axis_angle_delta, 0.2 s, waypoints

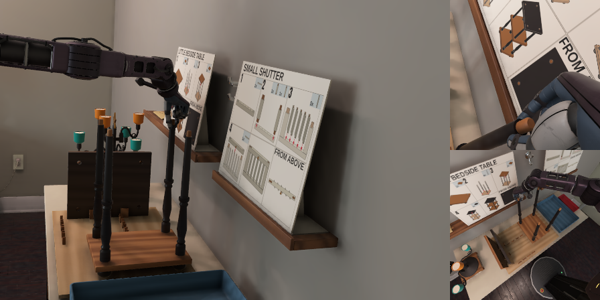R 672 3 416, 0 -1 -100, 78 62 -1, 6, tips 12 26 104, 13 52 105, 6 37 57, -8 34 51, -17 33 47. Base. Camera 271 -1474 707, 36 91 -23, 93 -35 9

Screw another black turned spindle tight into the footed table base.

position: 0.0 0.0 0.0; rotation: 0.02 -0.01 -1.00 24.1; gripper: 0.0; thumb: 0.2 1.3 -0.4; index: 0.2 -1.2 -0.4; middle: 0.0 0.0 -0.3; ring: 0.0 0.0 -0.1; little: 0.0 0.0 -0.1
